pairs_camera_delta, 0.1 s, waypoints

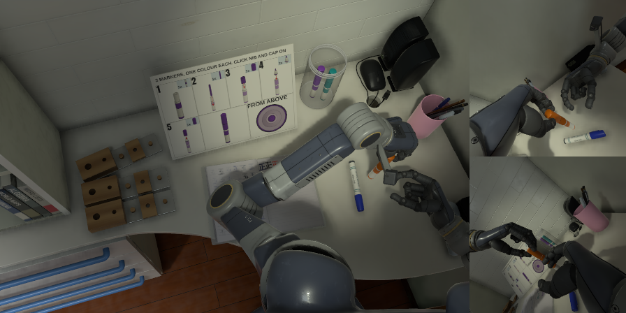R 381 73 1045, -97 -23 7, 24 -88 41, 31, tips 15 24 125, 24 70 126, 7 70 126, -10 40 66, -22 39 59. L 353 -1 1021, 4 36 93, -96 28 -7, 11, tips 15 -33 124, 25 -60 126, 6 -59 125, -10 -43 56, -22 -41 51. Base. Camera 1132, 1 -39 -92

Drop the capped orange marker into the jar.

R: position x=+1 y=+0 z=+1 rotation rx=-0.3 ry=+0.1 rz=+0.0 grip=+1 thumb thumb_x=+0 thumb_y=+0 thumb_z=+0 index index_x=+0 index_y=+1 index_z=+0 middle middle_x=+0 middle_y=+0 middle_z=+0 ring ring_x=+0 ring_y=+0 ring_z=+0 little little_x=+1 little_y=+0 little_z=-1 | L: position x=+1 y=+0 z=+0 rotation rx=+0.0 ry=+0.0 rz=+0.0 grip=-11 thumb thumb_x=+1 thumb_y=-9 thumb_z=-3 index index_x=-2 index_y=+10 index_z=-3 middle middle_x=+0 middle_y=+1 middle_z=+0 ring ring_x=-1 ring_y=+0 ring_z=+0 little little_x=+0 little_y=+0 little_z=+1 | base forward=-1 left=+1 turn_left=+0.0
